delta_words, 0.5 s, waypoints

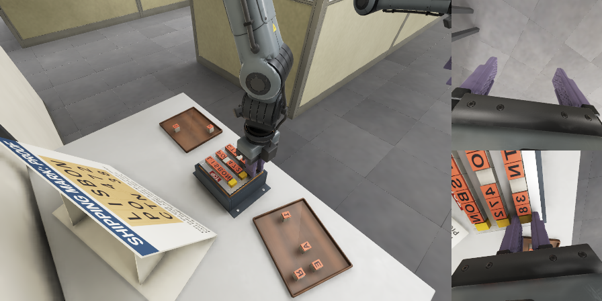R 68 473 360, 0 100 1, 77 -1 64, 19. L 664 345 606, 0 100 0, 50 0 87, 94. Camera 561, -1 74 67, 100 2 0

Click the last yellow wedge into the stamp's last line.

R up 4 tipnear 1 close 19 L right 1 up 1 away 1 tipaway 0
